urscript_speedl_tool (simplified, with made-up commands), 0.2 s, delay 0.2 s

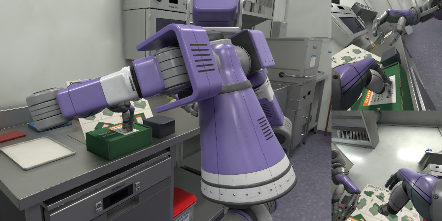R -41 253 1106, -92 37 17, -31 -91 29, 53, tips 15 13 125, 21 81 125, 4 81 125, -13 81 121. L -148 351 1034, 6 98 17, -34 18 -92, 0, tips 14 -43 124, 21 -52 126, 4 -50 125, -13 -51 121. Base. Camera 1344, 0 26 97, 100 -1 0

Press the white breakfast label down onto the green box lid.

right: speedl(in_tool([0.000, 0.000, 0.000, 0.00, 0.00, 0.00]), a=5)
right: rq_move(78)
right: set_thumb([0.000, -0.013, 0.000])
right: set_index([0.000, 0.013, 0.000])
right: set_middle([0.000, 0.012, 0.000])
right: set_ring([0.000, 0.012, 0.000])
left: speedl(in_tool([-0.015, 0.072, -0.073, 0.00, 0.00, 0.00]), a=5)
left: rq_move(255)
left: set_thumb([0.001, 0.023, -0.001])
left: set_index([0.004, -0.032, 0.008])
left: set_middle([-0.001, -0.021, 0.002])
left: set_ring([0.000, -0.018, 0.000])
set_base([0.000, 0.000, 0.00])
